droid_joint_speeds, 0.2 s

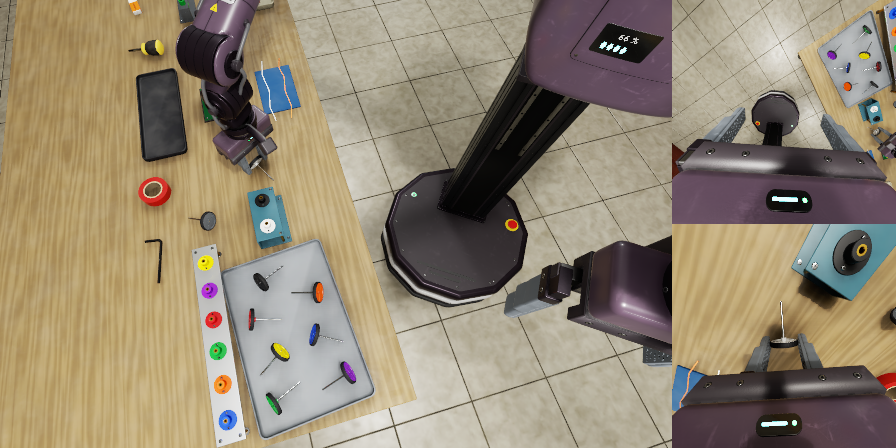R joints 88 103 -115 97 -63 -3 13, 278 -564 24, 0 0 -100, 94 -34 0, 39. L joints 136 -9 -123 66 -74 57 160, 510 -52 375, 0 0 -100, 0 -100 0, 110. Torso joints 744. Camera 618 -242 703, -36 -14 -92, -34 94 -1

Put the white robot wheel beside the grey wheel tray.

[0.06, 0.19, 0.33, 0.23, -0.39, -0.05, 0.04, 0.74, -0.09, 0.21, 0.23, 0.31, 0.19, -0.35, 0.03, 0.08, 0.000]
